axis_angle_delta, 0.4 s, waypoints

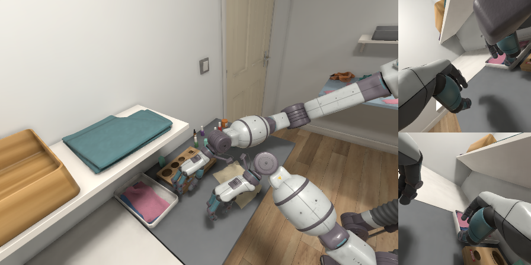R 890 130 103, 28 30 -91, 64 65 41, 32, tips 21 32 153, 30 84 155, 6 84 154. L 729 205 102, 26 24 -94, -67 -66 -35, 32, tips 21 -32 153, 30 -84 155, 6 -84 154. Base. Camera 631 606 755, 28 -78 -57, -96 -27 -9

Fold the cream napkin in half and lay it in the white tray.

right position: -3.2 -5.1 -0.6; rotation: -0.55 0.83 0.06 6.1; gripper: 3.7; thumb: 0.0 -0.3 0.0; index: 0.0 0.3 0.0; middle: 0.0 0.3 0.0
left position: -2.2 -3.4 -0.4; rotation: -0.75 0.60 -0.28 5.7; gripper: 3.7; thumb: 0.0 0.3 0.0; index: 0.0 -0.4 0.0; middle: 0.0 -0.3 0.0
base: 0.0 0.0 0.0
